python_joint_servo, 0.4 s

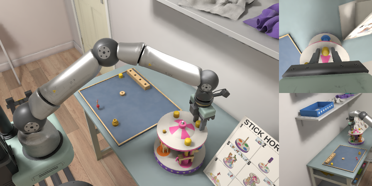R joints 10 53 -42 66 34 72 -35, 599 -333 954, 1 0 -100, -26 -97 0, 38. Torso joints 502. Camera 55 -749 1708, 40 63 -67, 83 -56 -3
arm.servo_j([0.170, 0.927, -0.725, 1.155, 0.594, 1.256, -0.603])
arm.gripper.move(0.038)
torso.move(0.502)

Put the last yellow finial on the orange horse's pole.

arm.servo_j([0.172, 0.913, -0.728, 1.138, 0.584, 1.282, -0.595])
